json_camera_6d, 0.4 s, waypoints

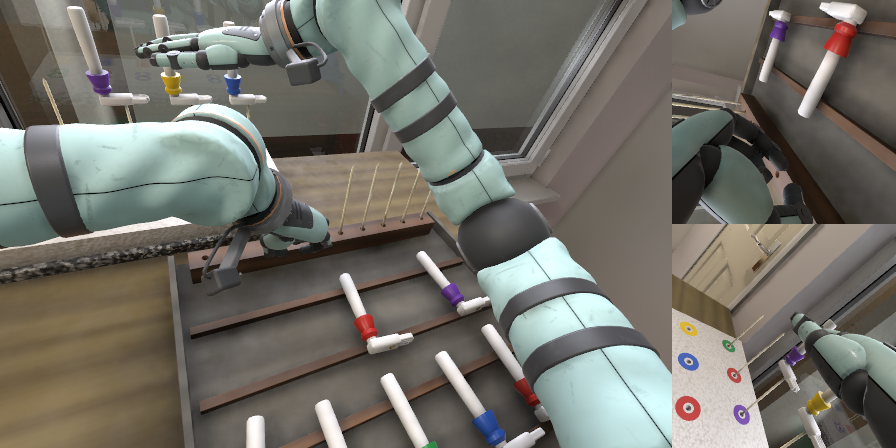R -156 -143 390, -49 61 62, -84 -51 -16, 25, tips 46 87 63, 22 121 81, 3 129 86. L -58 37 424, -31 45 84, -92 9 -38, 7, tips 14 -25 90, 15 -53 92, 5 -36 62. Base. Head -26 20. Camera 382, 17 -75 -64
{"right": {"position": [-0.156, -0.143, 0.390], "rotation": [-0.218, 0.601, -0.769, -0.844, -0.512, -0.160], "gripper": 0.025, "thumb": [0.046, 0.087, 0.063], "index": [0.022, 0.121, 0.081], "middle": [0.003, 0.129, 0.086]}, "left": {"position": [-0.058, 0.037, 0.424], "rotation": [0.243, 0.891, -0.384, -0.920, 0.086, -0.384], "gripper": 0.007, "thumb": [0.014, -0.025, 0.090], "index": [0.015, -0.053, 0.092], "middle": [0.005, -0.036, 0.062]}, "base": [0.000, 0.000, 0.000], "head": [-0.451, 0.351]}

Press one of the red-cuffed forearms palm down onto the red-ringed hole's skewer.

{"right": {"position": [-0.157, -0.143, 0.390], "rotation": [-0.218, 0.601, -0.769, -0.844, -0.511, -0.160], "gripper": 0.025, "thumb": [0.047, 0.087, 0.063], "index": [0.022, 0.121, 0.082], "middle": [0.003, 0.128, 0.087]}, "left": {"position": [-0.022, 0.051, 0.405], "rotation": [0.269, 0.834, -0.482, -0.925, 0.084, -0.371], "gripper": 0.019, "thumb": [0.014, -0.017, 0.091], "index": [0.014, -0.061, 0.091], "middle": [0.006, -0.036, 0.062]}, "base": [0.000, 0.000, 0.000], "head": [-0.450, 0.351]}
